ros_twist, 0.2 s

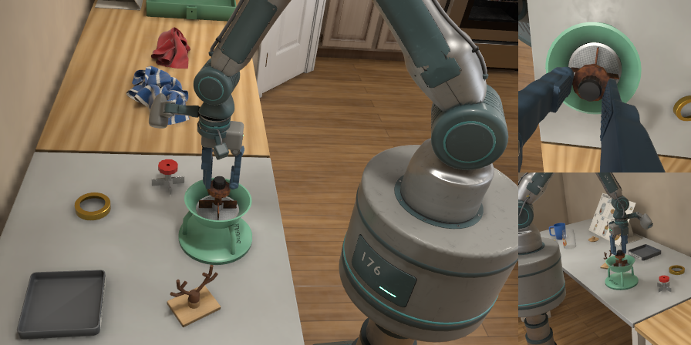R 305 -380 174, 0 0 -100, 75 -66 0, 40. Base. Camera 870 352 920, -55 -57 -61, -77 63 10

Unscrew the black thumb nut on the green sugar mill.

twist: {linear: {x: -0.034, y: -0.018, z: -0.001}, angular: {x: 0.01, y: -0.01, z: -2.16}}
gripper: {position: 0.040}
cmd_vel: {linear: {x: 0.000, y: 0.000}, angular: {z: 0.00}}
